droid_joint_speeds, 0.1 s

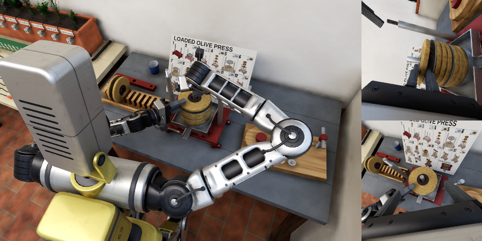R joints 125 56 -103 121 -90 69 46, 461 -170 342, 54 20 -82, 35 -94 0, 110. L joints 42 21 -69 110 -10 -37 145, 479 -106 210, 70 -70 -11, -8 9 -99, 18. Torso joints 391. Base. Camera -142 -334 999, 55 22 -81, 25 -96 -9

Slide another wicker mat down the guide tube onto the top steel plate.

[0.00, 0.00, 0.00, 0.00, 0.00, 0.00, 0.01, 0.00, -0.08, 0.14, 0.02, 0.23, -0.02, -0.06, -0.01, 0.84, 0.000, 0.000, 0.000, 0.00]
